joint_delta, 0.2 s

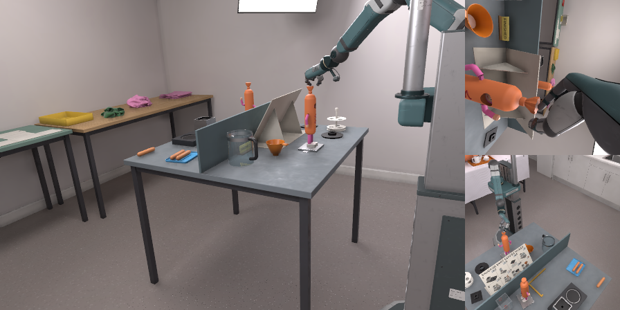R joints -57 46 85 -11 -63, 491 616 334, 76 18 -63, -21 98 2, 11, tips 15 29 125, 15 65 126, 6 44 75. Torso joints 785. Base. Camera -1156 149 536, 82 48 -31, 48 -87 -7

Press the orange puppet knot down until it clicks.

R500514497494500501t500500500i500500500m500500499 B500500500
